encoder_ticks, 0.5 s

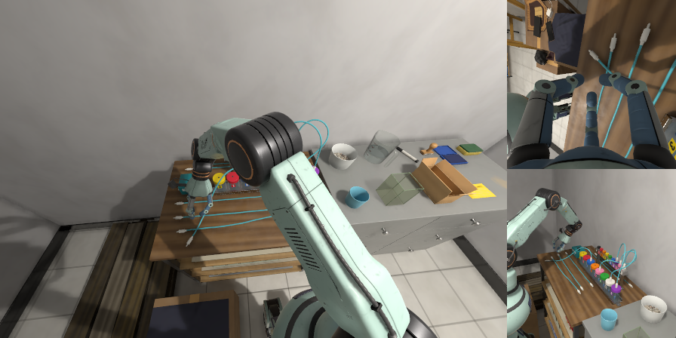R joints -33 48 80 28 66 38, 374 391 929, -47 27 -84, 79 -29 -54, 27, tips 0 -21 147, 19 11 147, -19 11 147. Torso joints 303. Base. Head -6 50. Camera 47 202 1552, 64 -7 -77, -11 -99 0
1678,2596,2955,2370,2804,2485,27,0,-21,147,19,11,147,-19,11,147,303,0,0,2048,1979,2616

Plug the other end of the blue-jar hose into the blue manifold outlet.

1666,2698,2910,2450,2801,2539,27,0,-22,147,19,11,147,-19,11,147,304,0,0,2048,1979,2616
